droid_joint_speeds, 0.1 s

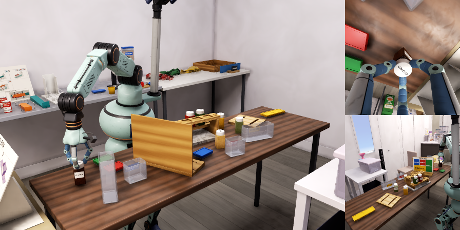R joints 51 54 61 6 60 39, 393 -512 899, 0 -1 -100, -6 -100 1, 34, tips 0 -24 146, 22 13 146, -22 13 146. Torso joints 282. Base. Camera 1535 -922 1470, -75 59 -31, 62 78 -2

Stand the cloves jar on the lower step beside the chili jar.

[-0.01, -0.63, 1.00, 0.01, -0.34, -0.47, 0.86, 0.000, 0.000, 0.000, 0.000, 0.000, 0.000, 0.012, -0.008, -0.007, 0.000, 0.000, 0.000, 0.00]
